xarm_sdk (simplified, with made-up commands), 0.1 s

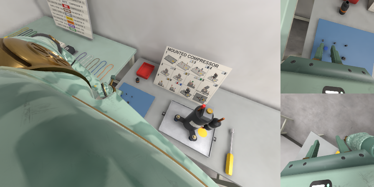R 327 -515 320, -19 -31 -93, -87 50 1, 55. L 277 449 63, 51 14 -85, 26 -97 0, 25. Base. Head 44 59. Camera 74 47 749, 37 36 -86, 69 -72 0
right.set_servo_cartesian([326.6, -514.8, 320.3, 179.1, -21.4, -119.6])
right.set_gripper_position(425)
left.set_servo_cartesian([276.5, 449.5, 62.6, 179.8, -31.9, 15.3])
left.set_gripper_position(192)
base.move(0.0, 0.0, 0.0)
head.move(44.0, 59.0)

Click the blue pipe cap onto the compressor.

right.set_servo_cartesian([327.0, -514.8, 320.2, 179.1, -21.4, -119.6])
left.set_servo_cartesian([276.1, 449.6, 38.9, 180.0, -32.4, 15.0])
base.move(0.0, 0.1, 0.0)
head.move(43.9, 59.0)
